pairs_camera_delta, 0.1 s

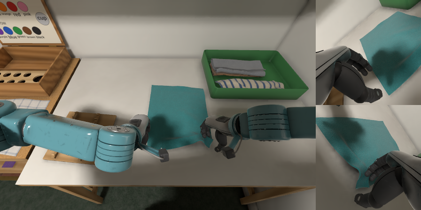R 179 122 509, 6 73 68, -39 -61 69, 44, tips 15 17 124, 21 77 125, 4 76 125. L -40 107 495, 11 59 80, -1 81 -59, 45, tips 15 -17 124, 21 -77 125, 4 -77 125. Base. Head 0 52. Camera 520, 0 -62 -78

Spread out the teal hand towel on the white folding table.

R: position x=+1 y=+8 z=+8 rotation rx=-1.7 ry=-0.2 rz=-2.2 grip=-1 thumb thumb_x=+0 thumb_y=+0 thumb_z=+0 index index_x=+0 index_y=+0 index_z=+1 middle middle_x=+0 middle_y=-1 middle_z=+0 | L: position x=+0 y=+0 z=+0 grip=+1 thumb thumb_x=+0 thumb_y=+0 thumb_z=+0 index index_x=+0 index_y=+0 index_z=+0 middle middle_x=+0 middle_y=+0 middle_z=+0
